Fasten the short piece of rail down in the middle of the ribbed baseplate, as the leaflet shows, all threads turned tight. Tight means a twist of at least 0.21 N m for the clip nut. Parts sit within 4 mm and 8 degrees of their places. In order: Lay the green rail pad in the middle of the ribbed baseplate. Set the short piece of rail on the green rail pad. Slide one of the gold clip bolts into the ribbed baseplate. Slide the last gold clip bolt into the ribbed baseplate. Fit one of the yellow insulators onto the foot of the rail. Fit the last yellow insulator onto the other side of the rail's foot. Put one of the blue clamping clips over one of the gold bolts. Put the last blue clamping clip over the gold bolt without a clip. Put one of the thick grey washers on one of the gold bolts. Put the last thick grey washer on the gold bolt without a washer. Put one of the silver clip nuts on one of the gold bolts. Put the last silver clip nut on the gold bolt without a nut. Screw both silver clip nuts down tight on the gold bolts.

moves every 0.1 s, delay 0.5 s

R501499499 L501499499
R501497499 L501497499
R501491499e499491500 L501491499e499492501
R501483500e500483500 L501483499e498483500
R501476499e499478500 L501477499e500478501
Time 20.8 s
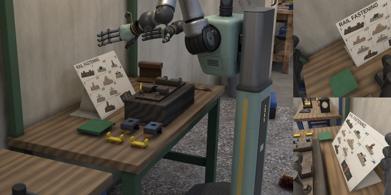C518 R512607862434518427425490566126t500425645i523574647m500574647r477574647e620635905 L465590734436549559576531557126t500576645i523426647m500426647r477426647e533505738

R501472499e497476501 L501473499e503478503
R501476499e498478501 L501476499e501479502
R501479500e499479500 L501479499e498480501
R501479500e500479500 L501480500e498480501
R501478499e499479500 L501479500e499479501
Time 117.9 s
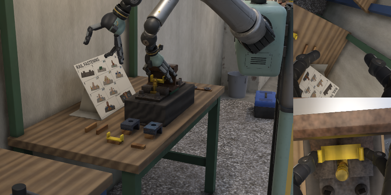C518 R515639781520588543590500457068t500454645i523584643m500539647r477578645e546525780 L454581658443582508418444494071t500546645i523398630m500456647r477398629e541515594

R504505505497500503500e503505515
R503507503497500502500e501510515
R502509501497500501500e500512513
R501508501497500501500e499512511
R500506500
R500505498499500501500
R501506498
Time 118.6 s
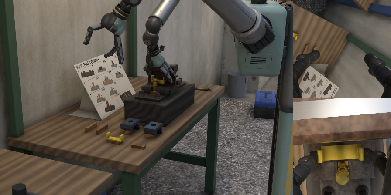C518 R515641782517590540590502457068t500454645i523584643m500539647r477578645e547526786 L454581658443582508418443494071t500546645i523398630m500456647r477398629e541515594

R501506499
R500505500
R500505500501500500500
R501505499504500499500
R501505499506500497500
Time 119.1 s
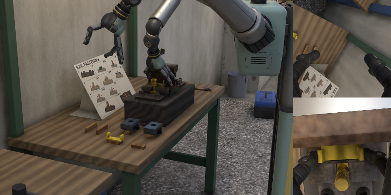C518 R515645782516592537590502457068t500454645i523584643m500539647r477578645e547530790 L454581658443582508418444494071t500546645i523398630m500456647r477398629e541515594

R500504498505500498500
R500502499503500499500
hold
hold
hold
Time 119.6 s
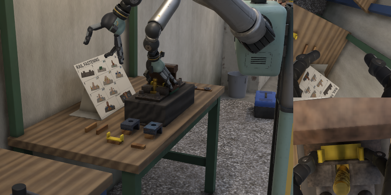C518 R515649782518589541590502457068t500454645i523584643m500539647r477578645e543533785 L454581658443582508418444494071t500546645i523398630m500456647r477398629e541515594

hold
Rt500508500i500504498m500489499
R501500500500501500500t500503500i500501499m500496500
Rt500499500i500499500m500501500
Ri500499501
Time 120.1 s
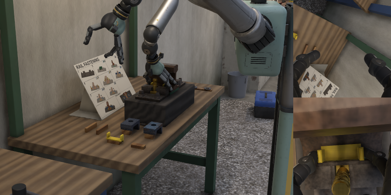C518 R515650781519588544590502457068t500454645i523584643m500539647r477578645e542534783 L454581658443582508418444494071t500546645i523398630m500456647r477398629e541515594

Rt500499500i500497502
Rt500499500m500501500
Rt500497500i500503498m500504500r500504498
Rt500493500i500510494m500510500r500511494
Rt500490500m500511500r500514492
R501497500t500492500i500510493m500509500r500514492
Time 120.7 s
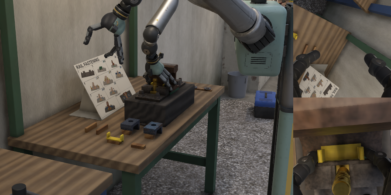C518 R515650781519588544590502456071t500453645i523585643m500541647r477578645e542535783 L454581658443582508418444494071t500546645i523398630m500456647r477398629e541515594

R500488496t500496500i500509493r500513491
R497479492i500508494r500511492
R493478485499503503500t500501500i500508494r500505495
R489482479499508506500r500504496
R489489478498512507500r500503497
